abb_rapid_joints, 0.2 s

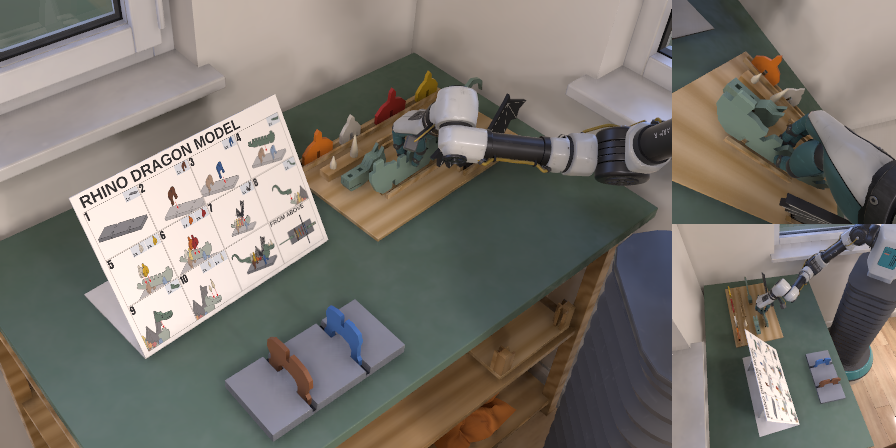R joints 6 38 94 4 -80 46, 427 -534 67, -13 -13 -98, 69 -72 1, 5, tips 15 37 125, 24 57 126, 7 57 125, -10 41 63, -21 39 57. Torso joints 377. Base. Camera 600 784 1152, -1 -72 -70, -100 -1 3
MoveAbsJ [5.8,37.9,94.3,3.9,-79.6,46.2], vmax, fine, tool0;
g_MoveTo 4.9;
Set_thumb [14.8,37.1,125.1];
Set_index [23.7,56.8,126.2];
Set_middle [6.8,57.4,125.4];
Set_ring [-10.0,40.9,62.9];
Set_little [-21.2,39.5,57.3];
Set_torso [376.7];
Set_base [0.0,0.0,0.0];

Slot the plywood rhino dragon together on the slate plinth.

MoveAbsJ [6.4,41.5,98.2,8.7,-83.8,44.8], vmax, fine, tool0;
g_MoveTo 0.0;
Set_thumb [15.6,42.0,123.6];
Set_index [23.5,54.6,125.2];
Set_middle [6.6,55.6,124.7];
Set_ring [-10.1,41.0,62.6];
Set_little [-20.8,39.4,57.8];
